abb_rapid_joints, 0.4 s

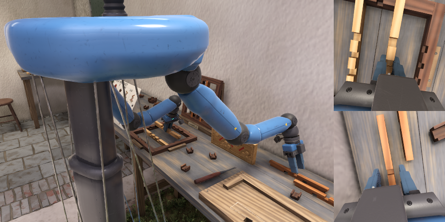R joints 30 38 55 -22 -91 84, 539 -578 52, -16 -34 -93, -91 42 0, 44. L joints -14 27 74 -22 -96 75, 616 170 51, 16 35 -92, 90 -43 0, 17. Torso joints 677. Base. Camera -597 -564 714, 80 48 -36, 51 -86 -1
T_ROB_R: MoveAbsJ [30.1,37.9,55.4,-21.9,-91.1,84.2], vmax, fine, tool0;
T_ROB_R: g_MoveTo 44.5;
T_ROB_L: MoveAbsJ [-13.9,26.6,74.3,-22.2,-95.7,75.4], vmax, fine, tool0;
T_ROB_L: g_MoveTo 17.5;
Set_torso [677.3];
Set_base [0.0,0.0,0.0];

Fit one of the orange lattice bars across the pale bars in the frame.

T_ROB_R: MoveAbsJ [30.1,38.0,54.6,-21.9,-90.4,84.5], vmax, fine, tool0;
T_ROB_L: MoveAbsJ [-13.8,26.6,74.3,-22.3,-95.6,75.4], vmax, fine, tool0;
T_ROB_L: g_MoveTo 0.2;
